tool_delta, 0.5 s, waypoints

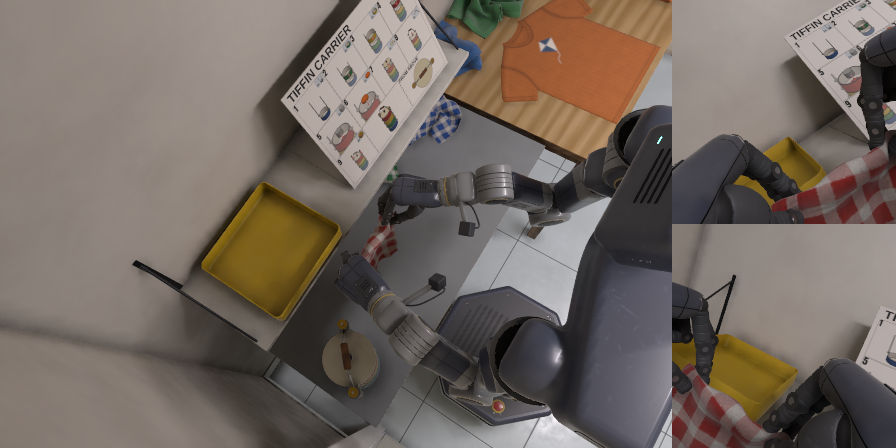R -23 1012 379, -55 82 -18, -82 -48 30, 0, tips 16 34 125, 25 47 125, 5 47 126, -10 43 56, -22 42 51. L -90 1014 280, -23 86 45, 63 48 -61, 2, tips 17 -37 126, 26 -53 126, 10 -54 126, -10 -43 56, -22 -42 51. Base. Camera 1484, -12 93 34, 99 13 0

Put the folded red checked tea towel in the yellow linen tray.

R587564522506500502500t501527490i495491496m500488493r500500500l501499500 L403471453493500499498t501473489i495513495m496513493r500501500l500500500 B500500500
